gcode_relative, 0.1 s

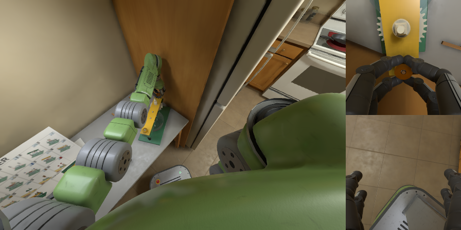R -172 -261 566, -40 -25 -88, -64 76 8, 126, tips 18 -74 147, 18 74 147, -18 74 147, -18 -74 147. L 619 -107 1035, 0 0 -100, 61 79 0, 0, tips 19 7 145, 18 -7 145, -18 -7 144, -18 7 145. Base. Head -20 60. Camera 96 -25 1660, 47 -17 -87, -34 -94 0

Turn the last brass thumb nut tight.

T2 G91 G1 X0.3 Y0.8 Z-0.1 A0.0 B0.1 C-10.9 S0.0
